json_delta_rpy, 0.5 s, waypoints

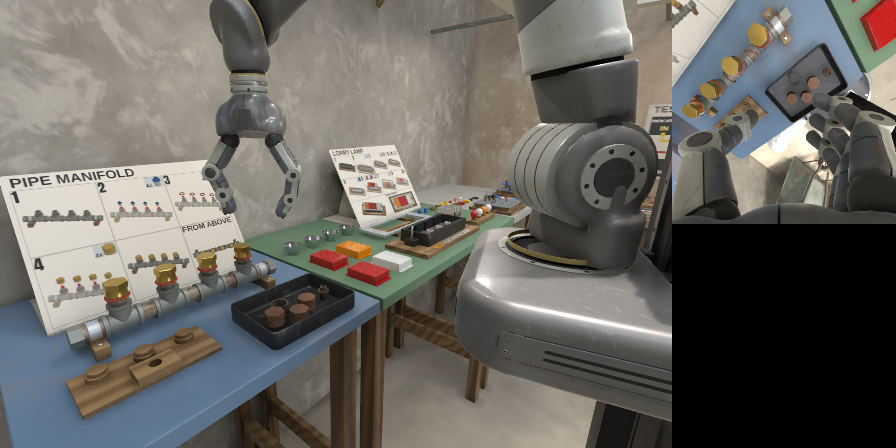R 519 51 1073, 1 0 -100, -85 -53 -1, 69, tips 0 -47 176, 30 45 178, 0 45 178, -30 45 178. Base. Camera 119 510 1199, 45 -85 -27, -88 -47 -1

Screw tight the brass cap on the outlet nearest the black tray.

{"arm": {"position": {"x": -15.0, "y": -2.0, "z": 2.1}, "rotation": {"roll": -0.2, "pitch": 0.8, "yaw": 0.0}, "thumb": {"thumb_x": 0.0, "thumb_y": -0.9, "thumb_z": 0.0}, "index": {"index_x": 0.0, "index_y": 0.3, "index_z": 0.0}, "middle": {"middle_x": 0.0, "middle_y": 0.3, "middle_z": 0.0}}, "base": {"forward": -0.1, "left": 0.0, "turn_left": 0.0}}
